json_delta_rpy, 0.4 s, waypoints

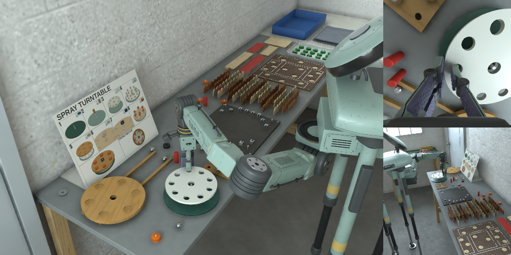R 649 22 71, -3 4 -100, -33 94 4, 11. Base. Camera 394 1103 992, 18 -81 -56, -98 -21 -1

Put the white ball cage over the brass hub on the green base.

{"arm": {"position": {"x": -0.8, "y": -0.7, "z": -7.8}, "rotation": {"roll": 1.8, "pitch": 0.5, "yaw": 0.0}, "grip": 0.00}, "base": {"forward": -0.3, "left": 0.0, "turn_left": 0.0}}
